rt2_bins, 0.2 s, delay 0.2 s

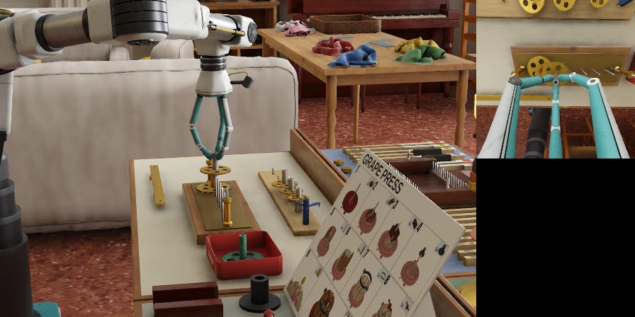R 528 -201 138, 0 0 -100, -60 -80 0, 9, tips 0 -10 199, 9 6 200, -10 6 200. Camera 84 -1964 616, 26 93 -26, 96 -28 -2

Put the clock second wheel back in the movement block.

0 128 128 115 128 128 128 255 128 128 128 128 128 128 128 128 128
